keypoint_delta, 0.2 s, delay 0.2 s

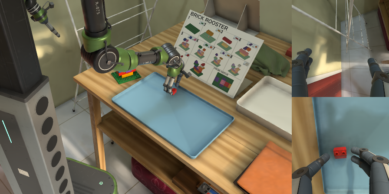R 163 914 1107, 0 100 0, -60 0 -80, 49, tips 0 -34 146, 12 33 147, -12 32 147. L -465 757 1407, 15 74 65, 57 47 -67, 126, tips 0 75 145, 12 -74 147, -12 -74 147. Base. Camera 951, 2 66 75, 100 -4 0

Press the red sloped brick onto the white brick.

R500515500500499501500499501t500500500i500500500m500500499 L500500500500500500500500500 B500500500
